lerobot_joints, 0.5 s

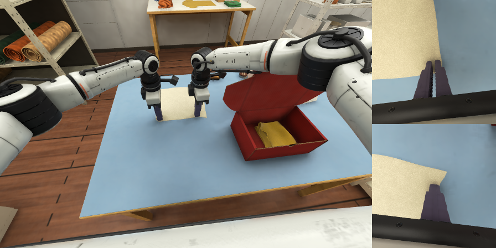R joints 95 12 -117 60 -72 70 -48, 575 -103 14, 0 0 -100, -100 -4 0, 0. L joints 81 11 -88 58 83 -85 -41, 572 73 14, 0 -1 -100, -100 -4 0, 7. Torso joints 325. Base. Head -6 52. Camera 144 -7 487, 62 -6 -78, -10 -100 0
{"right_j1.pos": 95.1, "right_j2.pos": 11.9, "right_j3.pos": -117.2, "right_j4.pos": 60.3, "right_j5.pos": -71.9, "right_j6.pos": 69.9, "right_j7.pos": -48.1, "right_grip.pos": 0, "left_j1.pos": 80.7, "left_j2.pos": 11.0, "left_j3.pos": -88.3, "left_j4.pos": 57.9, "left_j5.pos": 82.5, "left_j6.pos": -84.7, "left_j7.pos": -40.6, "left_grip.pos": 5, "t1.pos": 324.9, "forward.pos": 0.0, "left.pos": 0.0, "turn_left.pos": 0.0, "pan.pos": -5.6, "tilt.pos": 51.7}

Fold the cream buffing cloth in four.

{"right_j1.pos": 95.3, "right_j2.pos": 11.2, "right_j3.pos": -116.8, "right_j4.pos": 58.3, "right_j5.pos": -71.2, "right_j6.pos": 71.6, "right_j7.pos": -49.4, "right_grip.pos": 31, "left_j1.pos": 81.4, "left_j2.pos": 10.3, "left_j3.pos": -87.9, "left_j4.pos": 56.3, "left_j5.pos": 82.9, "left_j6.pos": -85.8, "left_j7.pos": -41.7, "left_grip.pos": 30, "t1.pos": 324.8, "forward.pos": -0.1, "left.pos": 0.0, "turn_left.pos": 0.0, "pan.pos": -5.6, "tilt.pos": 51.7}
